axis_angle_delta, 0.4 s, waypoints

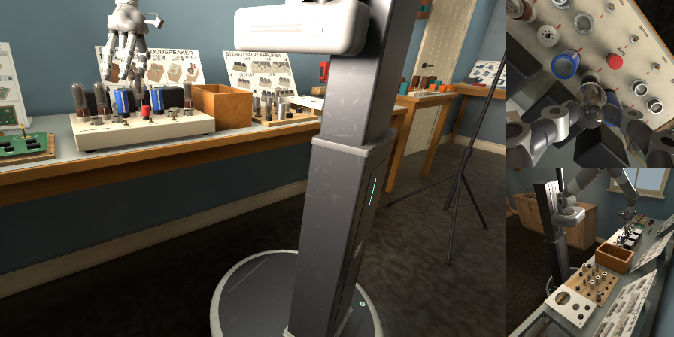R 548 185 1017, 1 0 -100, -48 88 -1, 22, tips 0 -22 175, 30 108 171, 0 23 177, -30 98 175. Base. Camera -289 625 1086, 57 -71 -41, -77 -64 4

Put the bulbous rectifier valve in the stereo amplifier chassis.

position: -0.1 0.0 -0.9; rotation: -0.45 -0.89 0.04 0.1; gripper: 0.7; thumb: 0.0 2.1 -0.8; index: 0.0 0.0 0.0; middle: 0.0 -3.3 -1.6; ring: 0.0 0.0 0.0
base: 0.0 0.0 0.0
